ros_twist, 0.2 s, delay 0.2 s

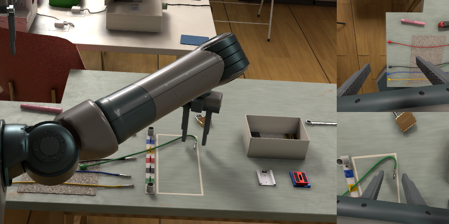R 549 -660 751, 0 0 -100, -38 -92 0, 51. L 654 -65 1007, 0 0 -100, 0 -100 0, 128. Camera -817 -268 1725, 83 -18 -53, -17 -98 7

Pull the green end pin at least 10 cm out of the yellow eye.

right_twist: {linear: {x: 0.002, y: -0.001, z: 0.178}, angular: {x: 0.00, y: 0.00, z: 0.00}}
right_gripper: {position: 0.060}
left_twist: {linear: {x: 0.000, y: 0.000, z: 0.000}, angular: {x: 0.00, y: 0.00, z: 0.00}}
left_gripper: {position: 0.128}
